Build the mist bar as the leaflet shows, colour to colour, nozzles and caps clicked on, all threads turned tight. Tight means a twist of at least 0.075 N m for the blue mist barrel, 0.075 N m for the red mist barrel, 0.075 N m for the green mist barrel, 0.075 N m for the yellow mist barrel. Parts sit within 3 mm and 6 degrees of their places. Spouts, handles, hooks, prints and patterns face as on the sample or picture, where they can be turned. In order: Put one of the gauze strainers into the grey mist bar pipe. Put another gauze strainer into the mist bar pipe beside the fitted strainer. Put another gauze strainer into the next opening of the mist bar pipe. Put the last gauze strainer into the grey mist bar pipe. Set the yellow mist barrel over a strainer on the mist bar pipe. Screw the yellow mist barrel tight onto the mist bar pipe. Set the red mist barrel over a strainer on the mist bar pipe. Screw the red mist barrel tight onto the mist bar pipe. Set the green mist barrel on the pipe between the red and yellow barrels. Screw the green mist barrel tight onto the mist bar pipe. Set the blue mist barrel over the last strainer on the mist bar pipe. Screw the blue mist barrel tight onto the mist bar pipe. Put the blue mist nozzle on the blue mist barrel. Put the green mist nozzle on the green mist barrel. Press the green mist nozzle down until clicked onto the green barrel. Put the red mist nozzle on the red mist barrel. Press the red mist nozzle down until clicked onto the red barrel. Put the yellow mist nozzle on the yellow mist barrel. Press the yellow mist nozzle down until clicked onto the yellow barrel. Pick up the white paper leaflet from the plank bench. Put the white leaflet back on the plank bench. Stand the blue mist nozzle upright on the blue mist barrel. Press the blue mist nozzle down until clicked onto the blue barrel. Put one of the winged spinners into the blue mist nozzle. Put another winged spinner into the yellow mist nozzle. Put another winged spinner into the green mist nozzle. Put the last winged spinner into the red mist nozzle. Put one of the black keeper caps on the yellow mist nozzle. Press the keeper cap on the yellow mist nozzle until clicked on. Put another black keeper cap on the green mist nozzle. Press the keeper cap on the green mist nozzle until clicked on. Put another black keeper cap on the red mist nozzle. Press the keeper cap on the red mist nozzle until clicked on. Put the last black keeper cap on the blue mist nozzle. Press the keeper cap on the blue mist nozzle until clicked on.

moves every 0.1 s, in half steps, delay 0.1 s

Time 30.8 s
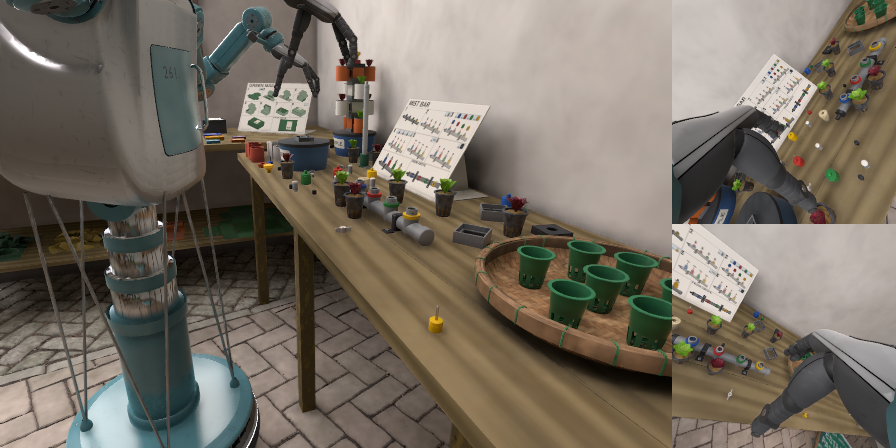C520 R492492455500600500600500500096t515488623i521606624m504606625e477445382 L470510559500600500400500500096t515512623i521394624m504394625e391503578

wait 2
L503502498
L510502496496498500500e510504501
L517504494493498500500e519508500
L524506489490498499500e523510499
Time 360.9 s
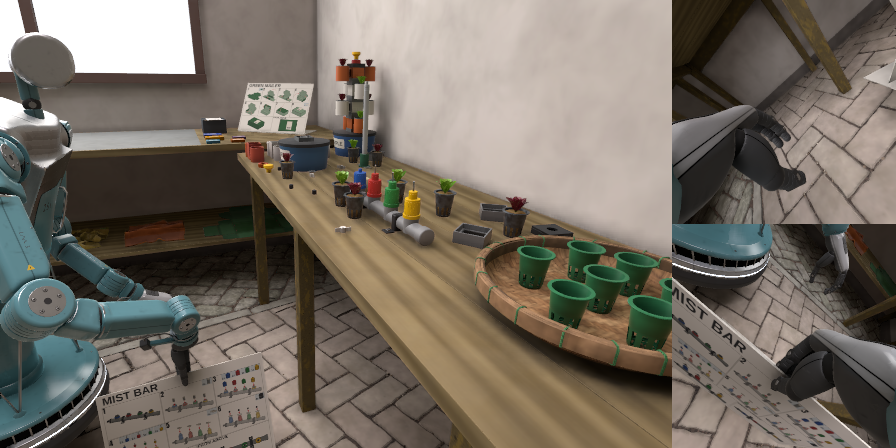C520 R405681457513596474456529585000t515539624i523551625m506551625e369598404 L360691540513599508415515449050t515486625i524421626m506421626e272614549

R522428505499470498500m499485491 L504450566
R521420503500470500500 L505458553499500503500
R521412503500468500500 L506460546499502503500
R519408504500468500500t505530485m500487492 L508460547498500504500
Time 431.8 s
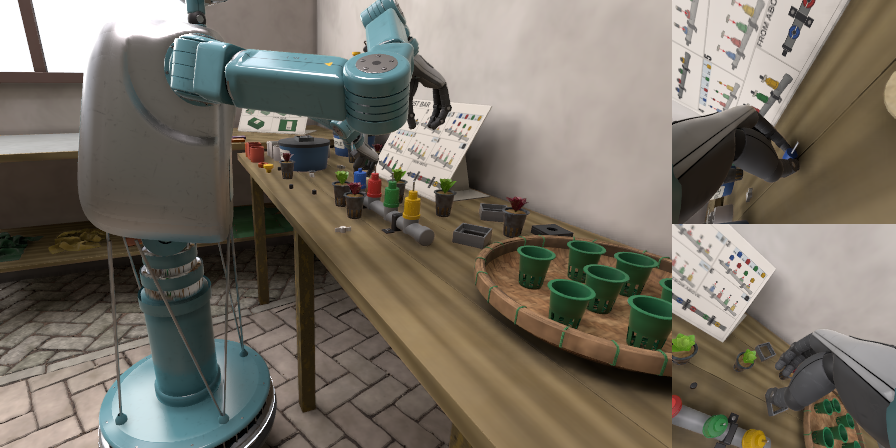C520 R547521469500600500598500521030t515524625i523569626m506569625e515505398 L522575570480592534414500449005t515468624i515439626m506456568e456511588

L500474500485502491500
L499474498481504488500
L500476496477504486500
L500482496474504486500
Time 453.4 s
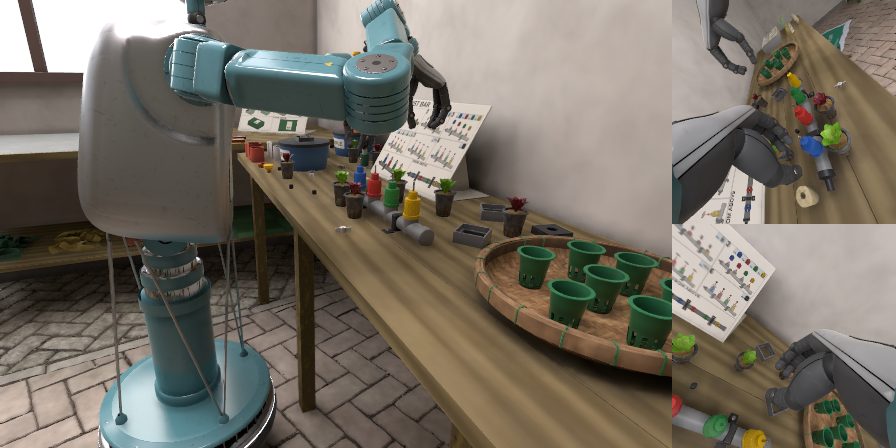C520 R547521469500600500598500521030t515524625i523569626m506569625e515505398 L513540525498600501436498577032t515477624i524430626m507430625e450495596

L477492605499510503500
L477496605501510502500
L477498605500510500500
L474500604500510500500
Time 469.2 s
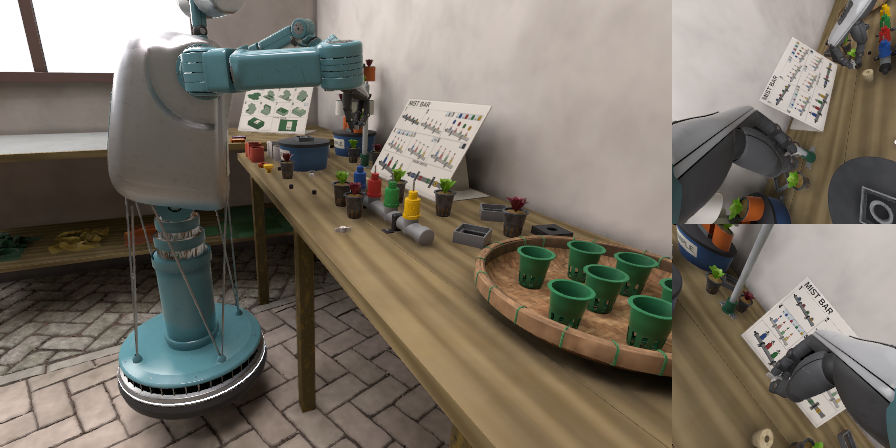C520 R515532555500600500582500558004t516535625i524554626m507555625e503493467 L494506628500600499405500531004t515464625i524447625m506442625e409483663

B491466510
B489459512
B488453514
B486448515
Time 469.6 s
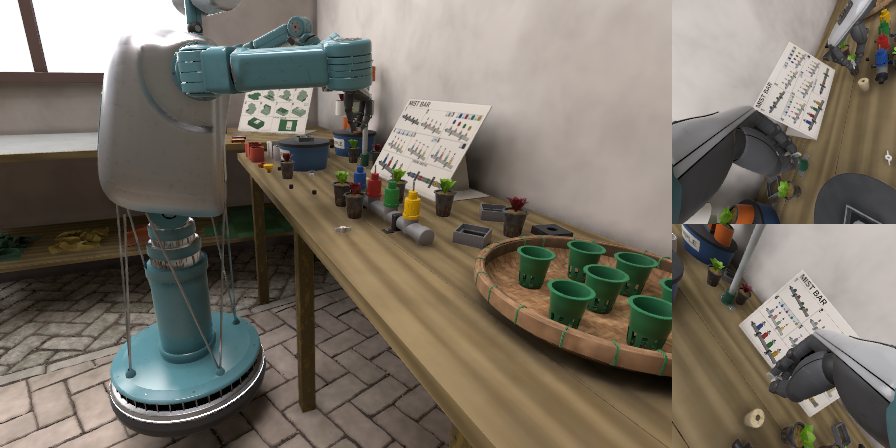C520 R516532541500600500579500561004t516535625i524554626m507555625e508493453 L492506614500600499404500527004t515464625i524447625m506442625e406483645

B485444516
B484440517
B483437519
B483434519
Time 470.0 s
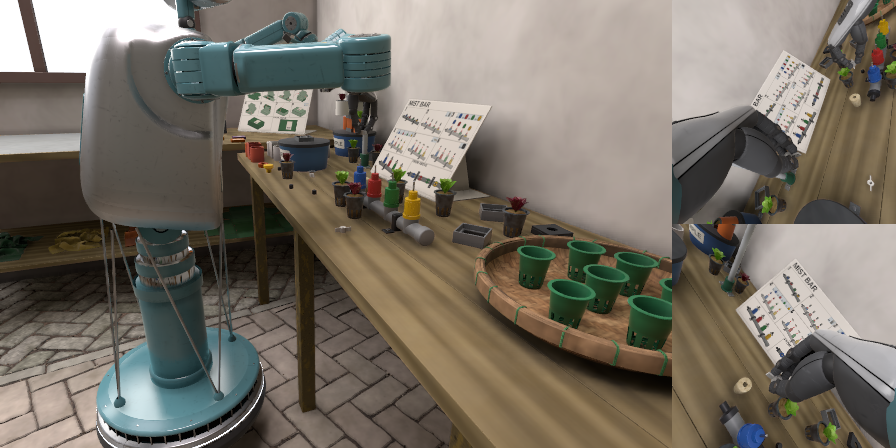C520 R518532524500600500577500564004t516535625i524554626m507555625e513493438 L491506595500600499403500523004t515464625i524447625m506442625e405483626

B483433519
B483434519
B483435520
B483437519
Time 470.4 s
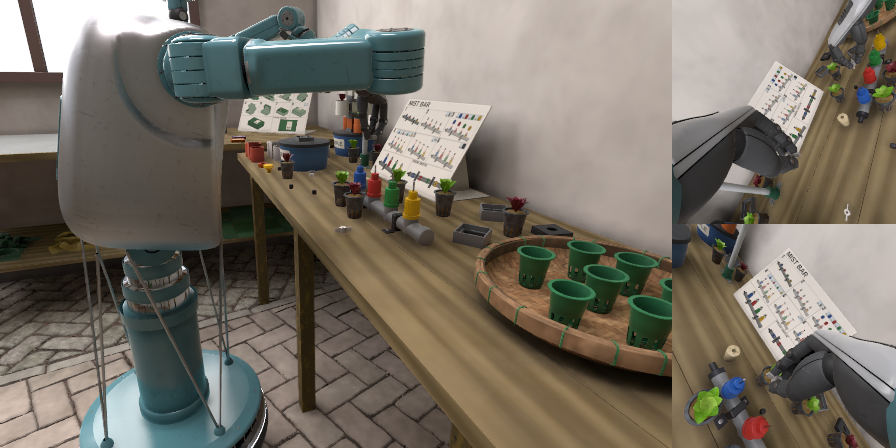C520 R524532499500600501572500569004t516535625i524554626m507555625e525493411 L492506568500600499401500516004t515464625i524447625m506442625e403483590

B483439518
B485443517
B486447515
B487452514
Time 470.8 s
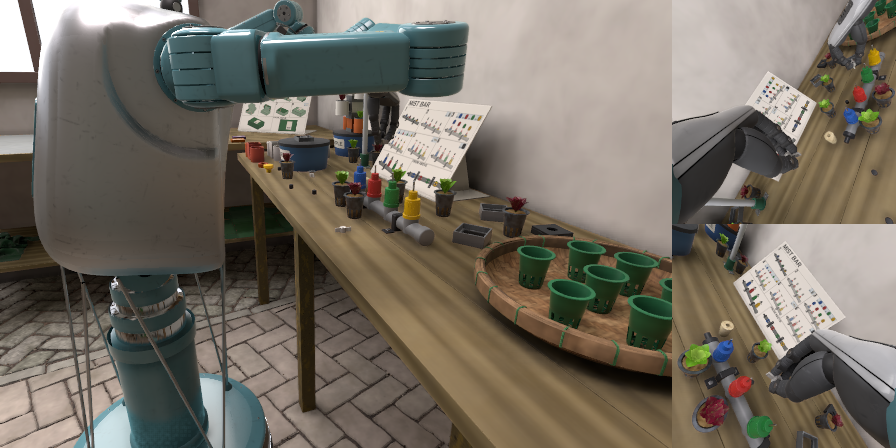C520 R529532479500600501568500573004t516535625i524554626m507555625e535493392 L493506547500600500401500511004t515464625i524447625m506442625e403483564

Rt501510497 B489458512
B491465510
B492472508
B494480506
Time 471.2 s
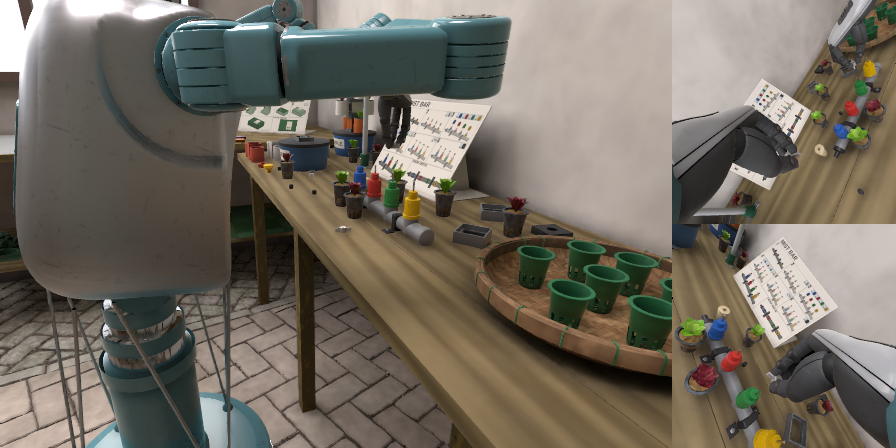C520 R532532467499600501566500575004t515535625i524554626m507555625e542493380 L495506534500600500400500507004t515464625i524447625m506442625e404483548

B496487504
hold
hold
Lt500494498
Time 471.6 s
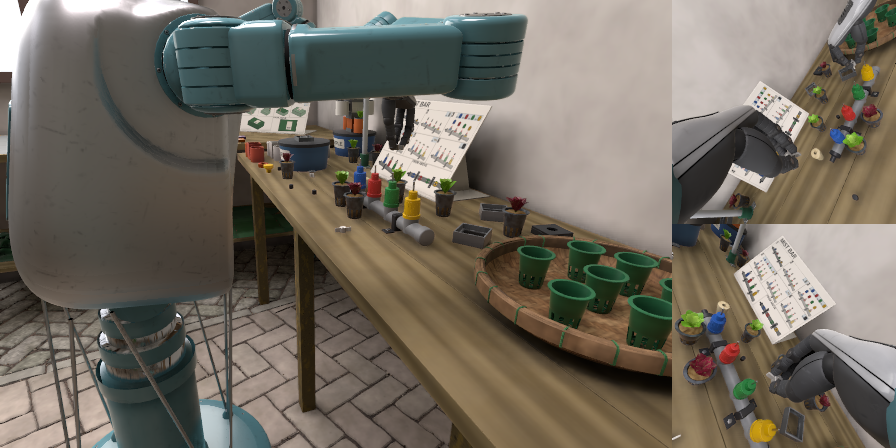C520 R533532465499600501565500576004t515535625i524554626m507555625e543493377 L495506531500600500400500507004t515464625i524447625m506442625e404483544

hold
hold
hold
hold
R513510468500510500500
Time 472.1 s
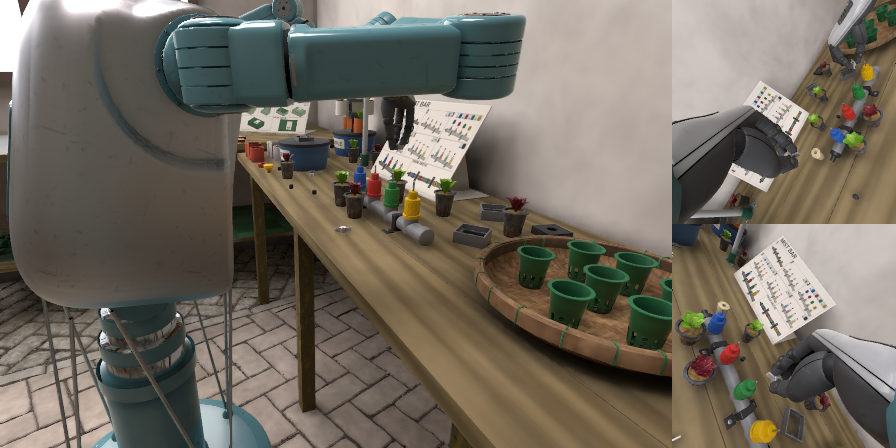C520 R533532465500600501565500576004t515535625i524554626m507555625e543493378 L495506531500600499400500507004t515464625i524447625m506442625e404483545

R527520435500522500500
R537526420500526500500
R534526424497524499500
R521528451497514499500
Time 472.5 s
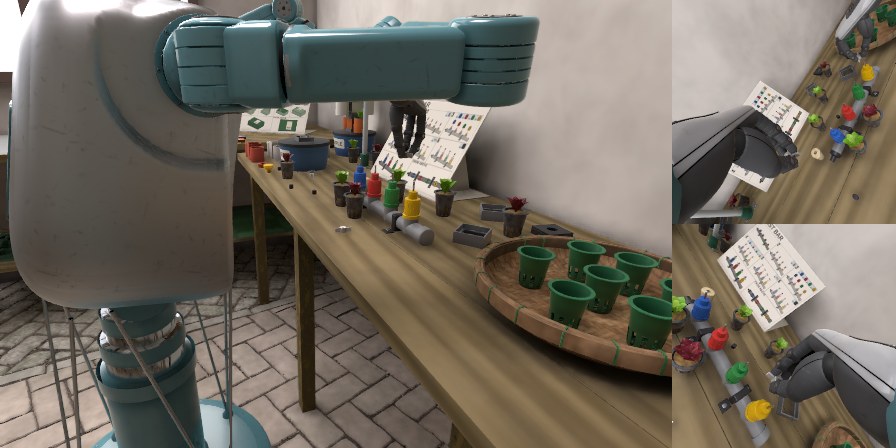C520 R539536452500600501576500565004t515535625i524554626m507555625e542496364 L495506531500600499400500507004t515464625i524447625m506442625e404483545

R506526484
R500516500
R498506501
hold
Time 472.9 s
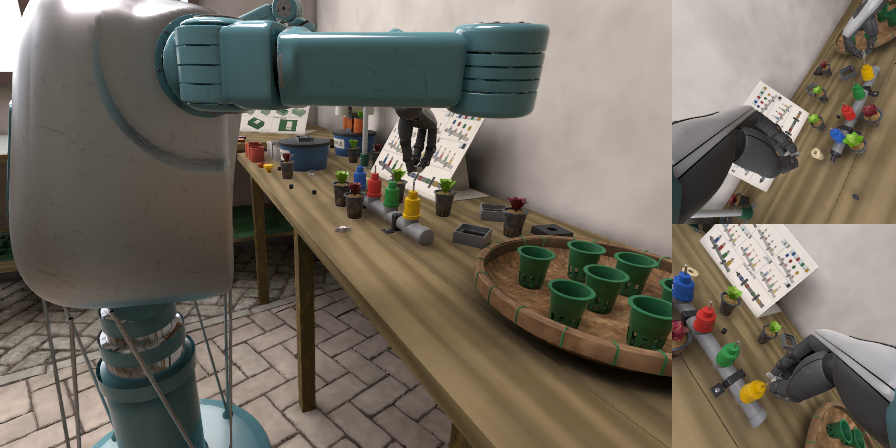C520 R540540448500600500578500562004t515535625i524554626m507555625e542497362 L495506531500600499400500507004t515464625i524447625m506442625e404483545

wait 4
R501498502
hold
Rt503510497m499497499
hold
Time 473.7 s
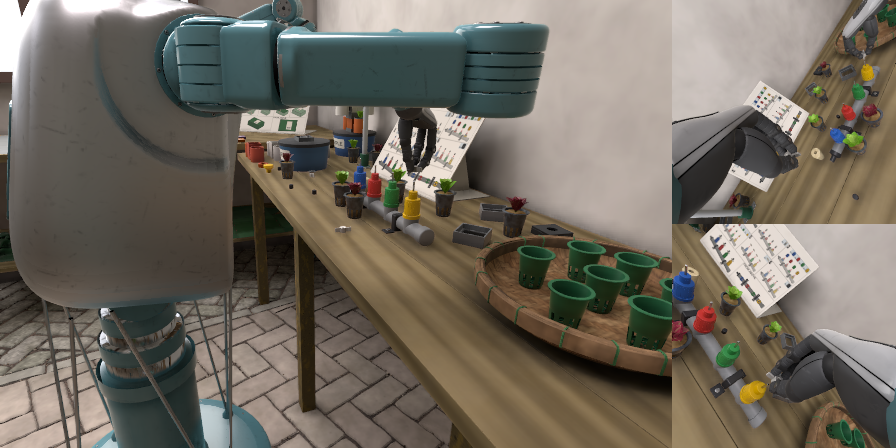C520 R540540448500600500578500562004t515535625i524554626m507555625e542497362 L495506531500600499400500507004t515464625i524447625m506442625e404483545

hold
R501516502500506500500
R501530502502508499500
R501528502502506499500
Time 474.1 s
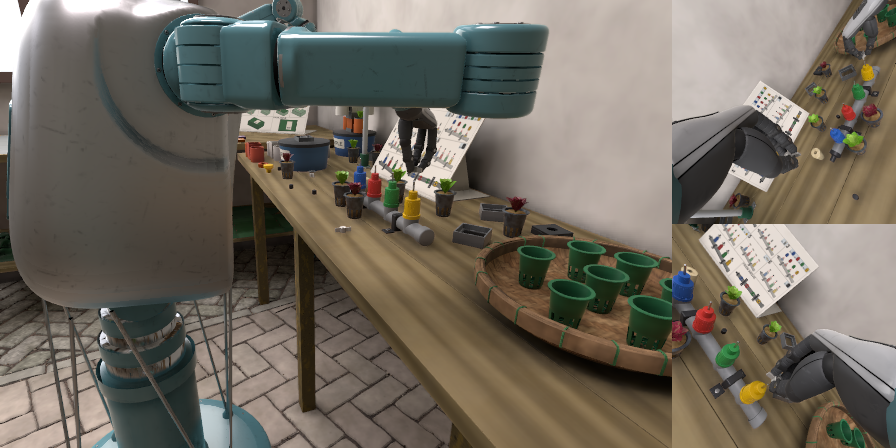C520 R541541448500600500579500561004t516536625i524554626m506555626e542498362 L495506531500600499400500507004t515464625i524447625m506442625e404483545

R500516500500504500500
R500508500500516500500
R500506500500530500500
R500506500500536500500
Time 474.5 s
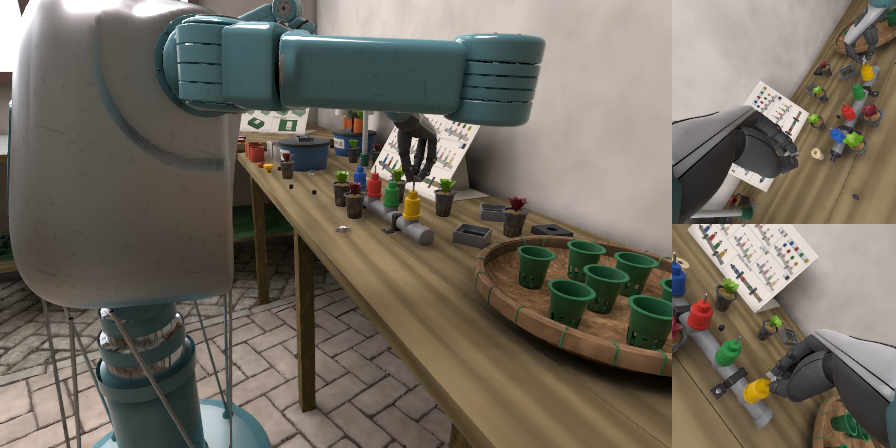C520 R541545448500600500585500553004t516536625i524554626m506555626e543500366 L495506531500600500400500507004t515464625i524447625m506442625e404483545

R500504500500534500500
R500502500500522500500
hold
hold
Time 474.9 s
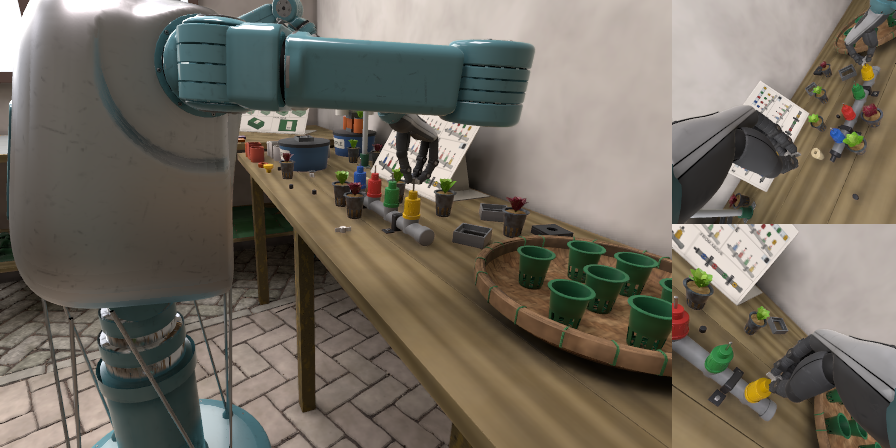C520 R541546448500600500594500535004t516536625i524554626m506555626e543501370 L495506531500600499400500507004t515464625i524447625m506442625e404483545

R500512500t501507498i499495498m500498499 L513518487500484500500
R498522501t500502499i500498499m500499499 L524536475500468500500
R500522500t500499500i500501500m500501500 L532546468500462500500
R501516502t501499500i500502500m500501500 L533546467500462500500t499493498
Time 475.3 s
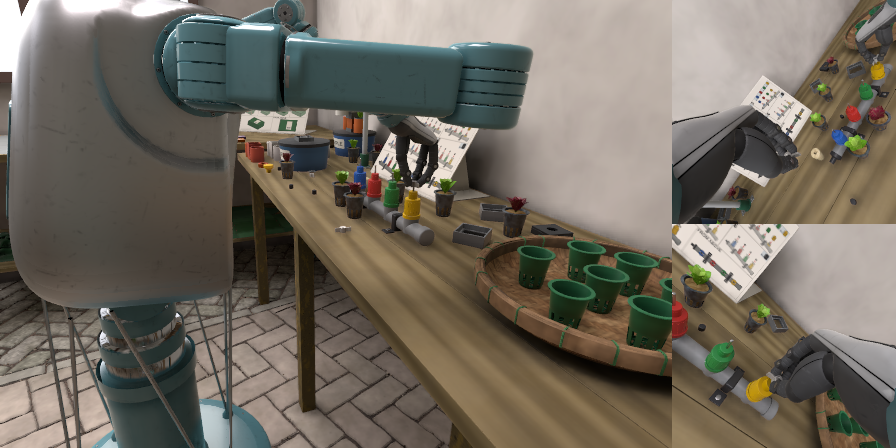C520 R541549448500600500594500535005t515535625i525554626m506556626e543503370 L498511528500600500400500491004t515464625i524447625m506442625e408484544

R500510500t501499500i499502500m500502500 L534548464500462500500t499493497
R500502500t501498500i499503500m500503500 L536548463500462500500t499492497m500506497
R500490500t500495500i499507500m500507500 L535550466500462500500
R500474500t500491499i500512499m500513500 L535550466500462500500
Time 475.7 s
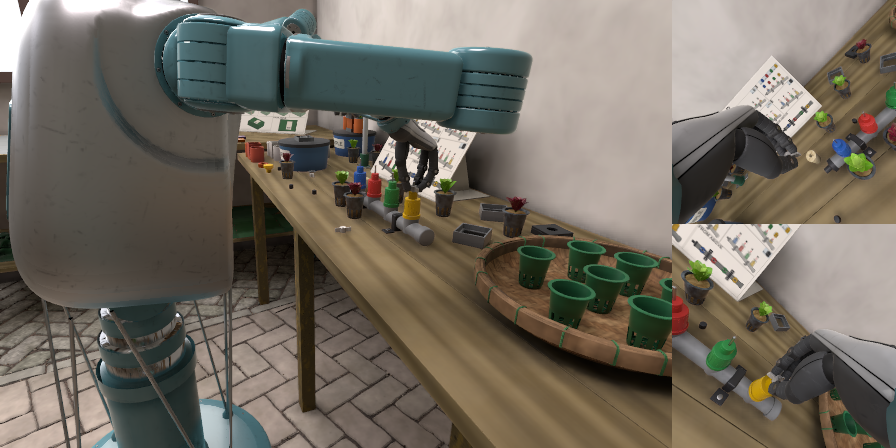C520 R541550448500600500594500535010t516533625i524557626m506558625e543503370 L506522520500600500407500464004t515463624i524447625m507442625e418484542

R497452499500496500500t500494500i500509500m500509500 L534548464502462499500e562500477
R495432496500488500500i500505500m500504500 L534548464502462499500
R490418488500480500500i500501500 L533548467500462500500
R483414480500474500500t500501500m500499500 L532548468500466500500
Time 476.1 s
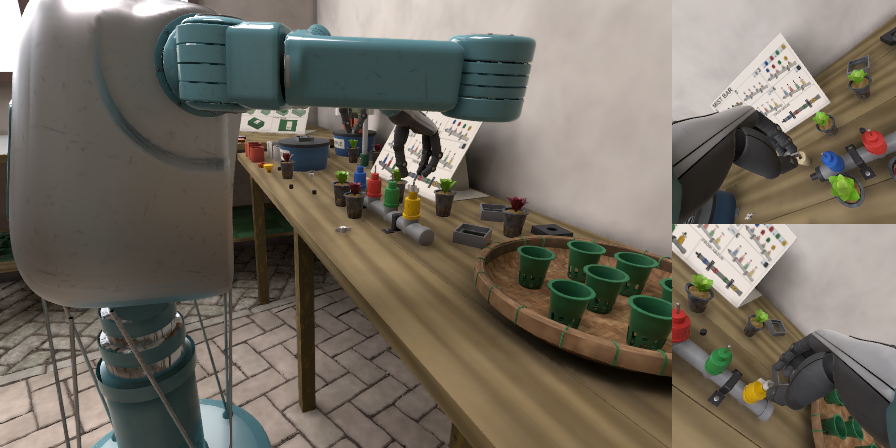C520 R540539448500600500592500540027t516526625i523567626m506568625e543496368 L513532513500600500421500439004t515463624i524447625m507442625e433486536

R479418478500470500500 L520538480500478500500
R480426480500472500500 L506528491
R487454487500482500500 L498516501
hold
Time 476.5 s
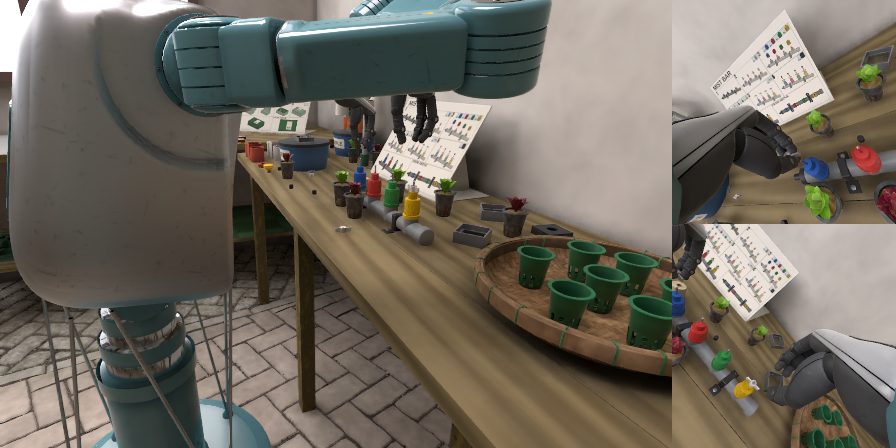C520 R536523444501600501583499556026t516526625i524567626m506567625e542491362 L517539509500600500430500429004t515463624i524447625m507442625e438489533

hold
hold
L502506499500486500500
L503514498501472497500
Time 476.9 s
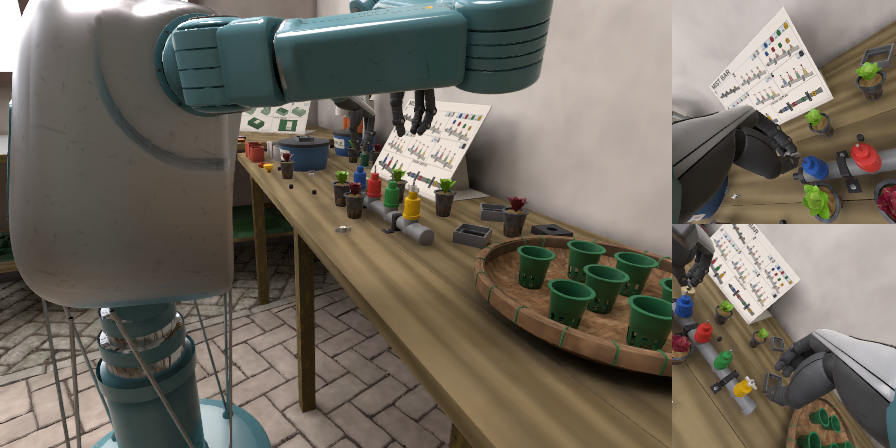C520 R536522443501600501581499559026t516526625i524567626m506567625e542490361 L516540509500600500429500429004t515463624i524447625m507442625e438489533

L505518497501466497500
L503518498500468500500
L502514499500480500500
L502512499500496500500
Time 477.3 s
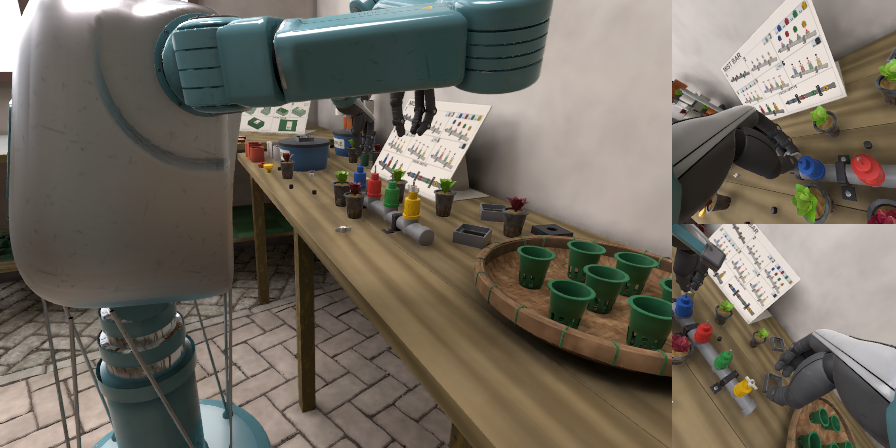C520 R536522443501600500581499559026t516526625i524567626m506567625e542490361 L517544509500600500448500414004t515463624i524447625m507442625e444492529

L500508500500516500500e489498509
Re499494498 L500506500500530500500e479494516
L498504501500536500500
L497504499500536500500
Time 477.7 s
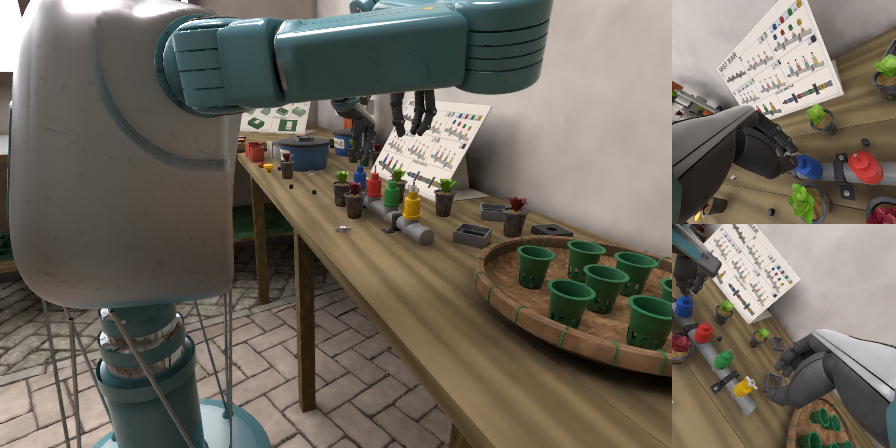C520 R536521443501600501581499559026t516526625i524567626m506567625e542489361 L517546509501600500437500422004t515463624i524447625m507442625e440491532

L499504498500522500500
L500500500
R500500500
hold
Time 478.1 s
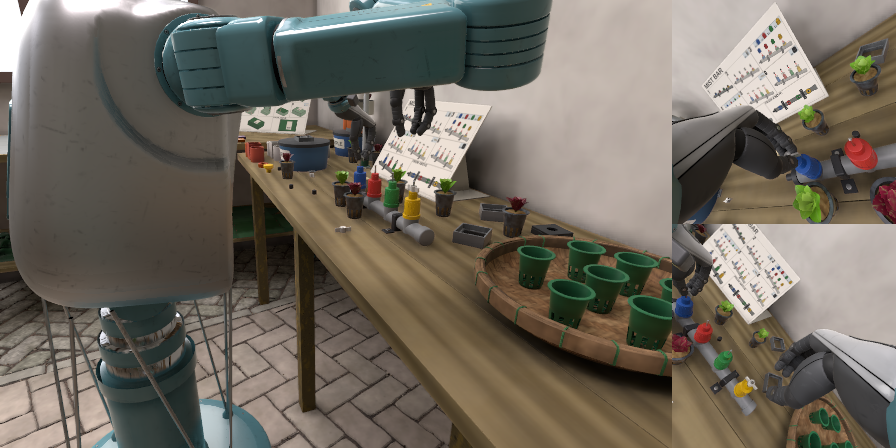C520 R536522443501600501581499559026t516526625i524567626m506567625e542489361 L517546509501600500428500431004t515463624i524447625m507442625e438492533

R497502502498498501500 L500502500t500495499m499505498
R485518507498484501500 L502512499t500498500m500502500
R471534511500470500500 L502520499t500501500i500499500m500499500
R464544511500462500500 L503522501i500498500m500499500
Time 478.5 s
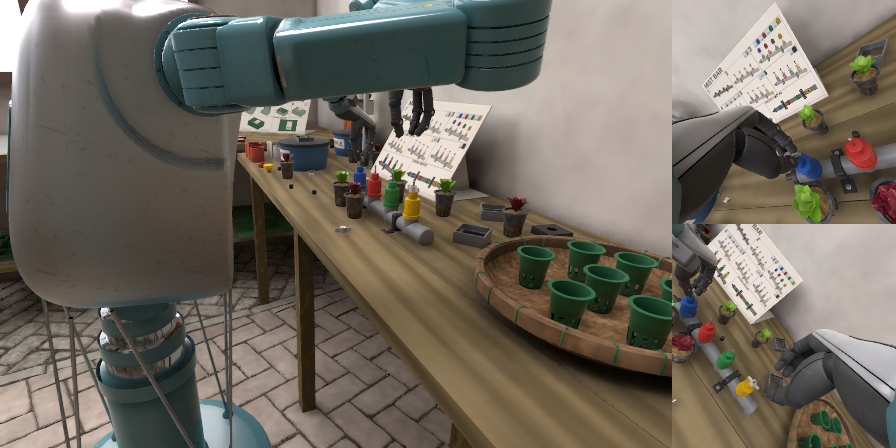C520 R533524444500600500576500565026t516526625i524567626m506567625e542491361 L517548508500600500428500431005t515464625i524447625m507441626e439493533

R461548513501462502500 L500516500t500502499i500497500m500498499
R459550514501462502500 L500510500t500502500i500497500m500497500
R458550515502462499500 L500502500t500505500i500493500m500494500
R458548515500462500500 L500488500t500508500i500488500m500493500
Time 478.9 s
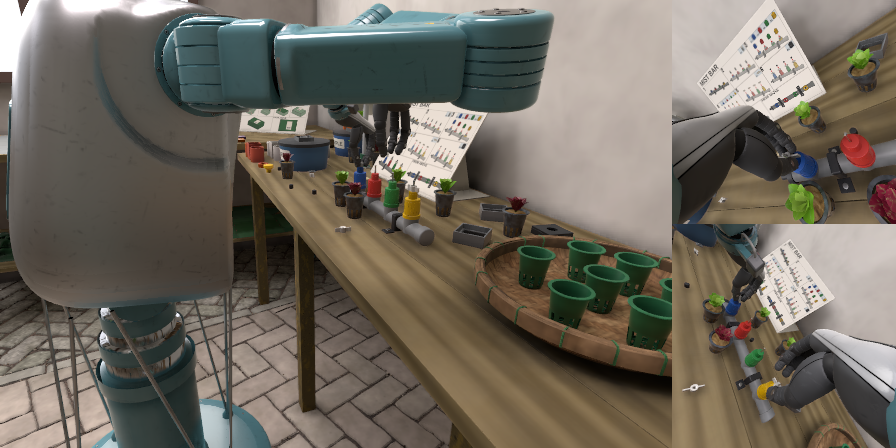C520 R525535447500600500555500584026t516526625i524567626m506567625e542497360 L517551508501600500428500431010t515467624i524444625m507438625e439494533

R459548517500462500500 L499472503t500506500m500496500
R460550516500462500500 L496454509500502500500m500498500
R459550514501462502500 L493444519500504500500e482466509
R458548515501462502500 L487450546500506500500
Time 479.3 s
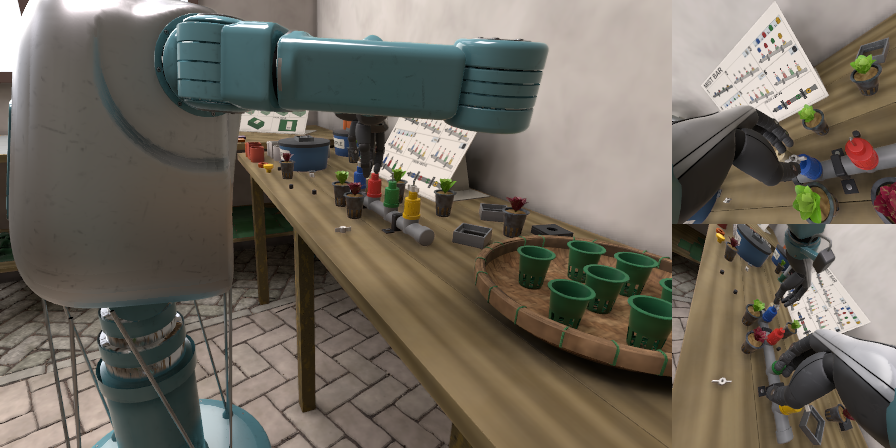C520 R516545450500600500528500596026t516527625i524567626m506567625e542503362 L517543510501600500427501432025t515473624i524433625m507433625e437490534

R458548515500462500500 L478464573500506500500
R459548517500462500500e501518516 L473476588500508500500
R462546515500466500500 L473482591500508500500
R477540508500478500500 L474490590500508500500
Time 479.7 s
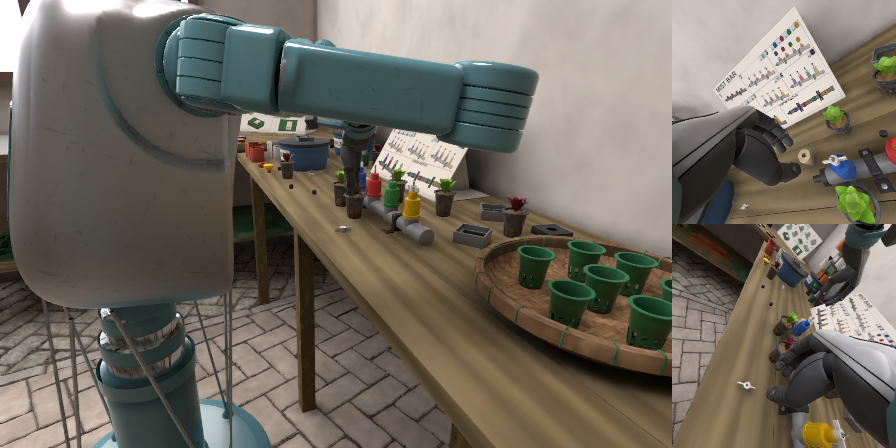C520 R507556454500600500500500600026t516527625i524567626m506567625e542508366 L512536525501600500423501436026t515473624i524433625m507433625e424488540

R491530501 L474496590500508500500
R500516500 L474500585500508500500e450502515
L476504574500506500500
L487504546500504500500
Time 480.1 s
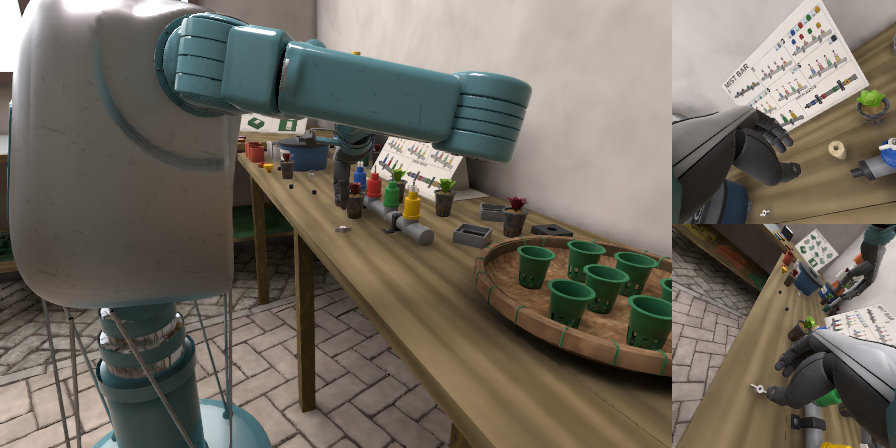C520 R505561454500600500494500600026t516527625i524567626m506567625e541511366 L507535544501600500420500440026t515473624i524433625m507433625e413489544

hold
L500500500
hold
hold
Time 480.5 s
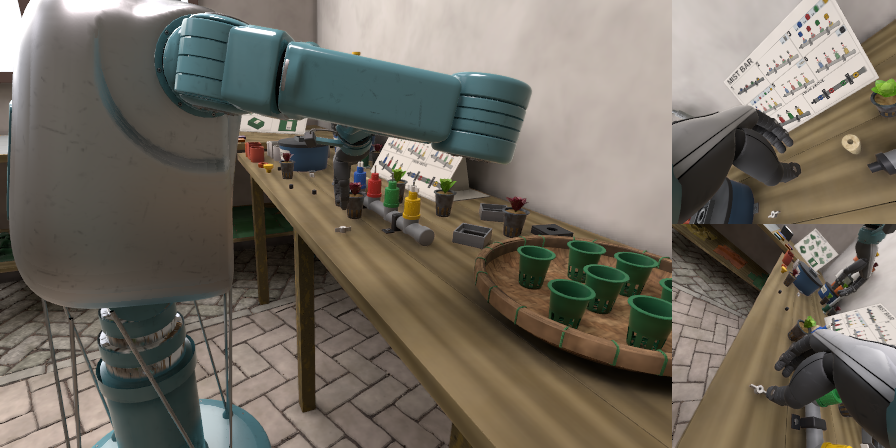C520 R505561454500600500494500600026t516527625i524567626m506567625e541511366 L506536548501600500419500441026t515473624i524433625m507433625e413490544

hold
R502518499500504500500
R502534499500508500500
R500546500
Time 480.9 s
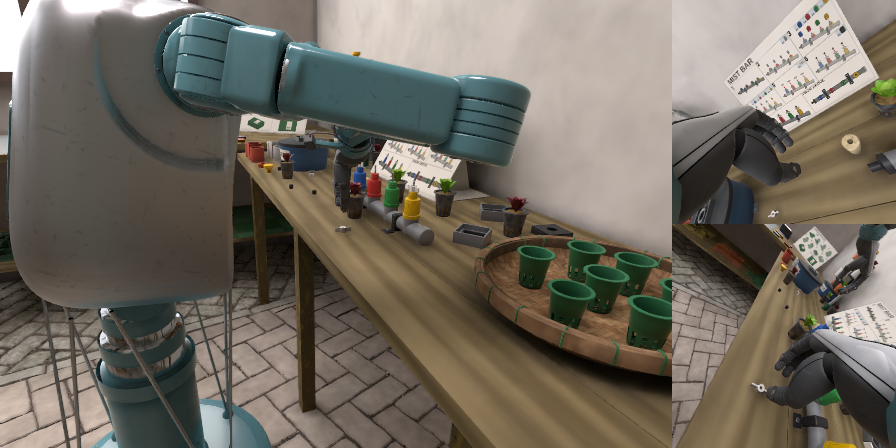C520 R505565454500600500497500600026t516527625i524567626m506567625e541513366 L506536548501600500419500441026t515473624i524433625m507433625e413490544

R500548500
R499544498
R500534500
R500522500
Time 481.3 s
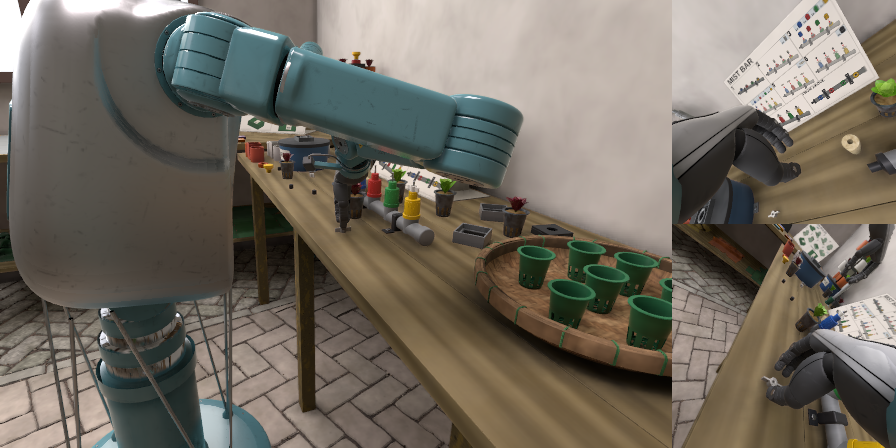C520 R505574454500600500497500600026t516527625i524567626m506567625e540518366 L506536548501600500419500441026t515473624i524433625m507433625e413490544

R500514500
R500508500
hold
hold
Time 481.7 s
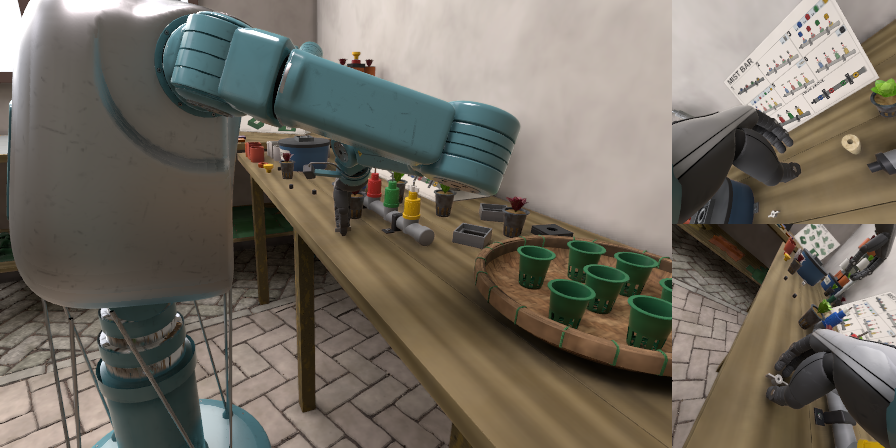C520 R505576454500600500497500600026t516527625i524567626m506567625e539519366 L506536548501600500419500441026t515473624i524433625m507433625e413490544

Rt500503500i500496500m500497500
R500502500t500506500i500494500m500495500
Ri500494500m500495500
Rt500506500i500494500m500495500
Rt500506500i500494500m500495500
